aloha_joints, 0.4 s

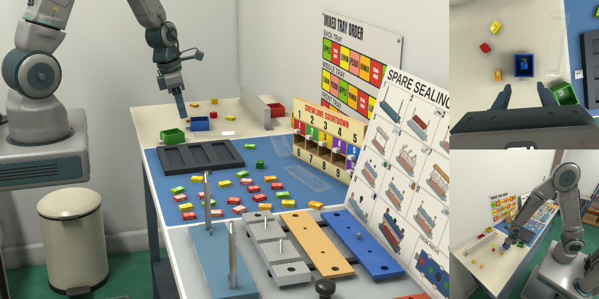R joints -25 22 -1 131 -17 17 45, 440 150 58, 20 -1 -98, -8 -100 -1, 55. Torso joints 505. Base. Camera 205 -1472 558, 20 91 -36, 97 -22 -3
[-0.439, 0.386, -0.015, 2.294, -0.302, 0.290, 0.790, 0.50, 0.505, 0.000, 0.000, 0.000]

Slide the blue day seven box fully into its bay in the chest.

[-0.513, 0.387, -0.076, 2.295, -0.313, 0.298, 0.887, 0.50, 0.505, 0.000, 0.000, 0.000]
